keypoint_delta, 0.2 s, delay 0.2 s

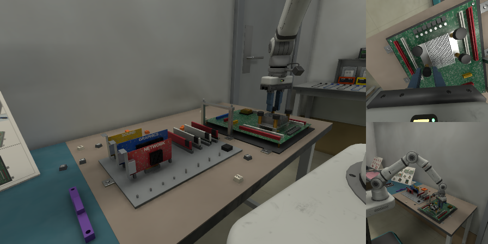R 349 191 712, 0 100 0, -92 0 -38, 30. Base. Camera 268, -1 32 95, 100 3 0

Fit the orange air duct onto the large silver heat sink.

R500500500507501502493501497 B500500500
